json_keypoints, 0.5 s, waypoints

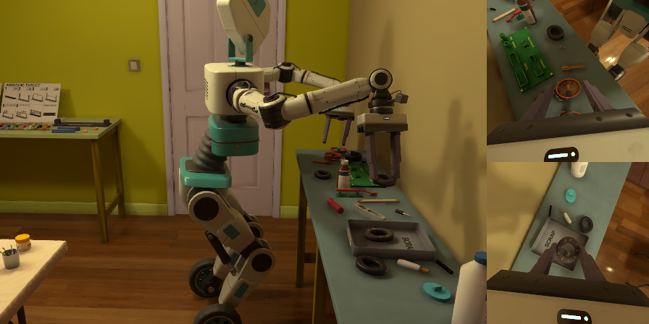R 359 -724 202, -2 -36 -93, -100 -6 4, 57. L 508 75 82, -32 -47 -82, -83 56 0, 76. Base. Camera -210 -1842 608, 15 94 -30, 99 -16 1
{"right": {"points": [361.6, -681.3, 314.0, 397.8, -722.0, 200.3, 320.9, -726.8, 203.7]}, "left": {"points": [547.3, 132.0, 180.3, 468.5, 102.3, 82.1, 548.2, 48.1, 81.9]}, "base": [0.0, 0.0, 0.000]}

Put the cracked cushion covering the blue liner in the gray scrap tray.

{"right": {"points": [353.0, -721.9, 198.5, 386.5, -772.5, 88.7, 313.6, -768.2, 88.8]}, "base": [-0.1, 0.0, 0.000]}
